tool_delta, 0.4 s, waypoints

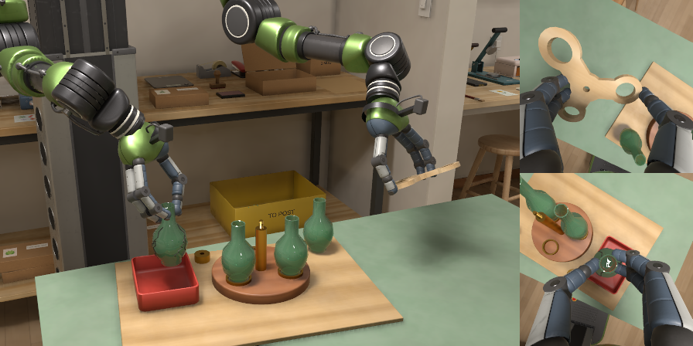R -150 407 904, 37 86 -34, -62 -5 -79, 16, tips 0 -16 145, 12 16 146, -12 17 146. L 270 387 1002, 35 87 -35, -72 0 -70, 94, tips 0 54 145, 12 -57 147, -12 -57 146. Base. Camera 561, 0 35 94, 100 -1 0

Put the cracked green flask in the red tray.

R495512499499499501486t500506498i500496499m500494498 L500500500500500500485t500454492i500540496m500541495 B500499500
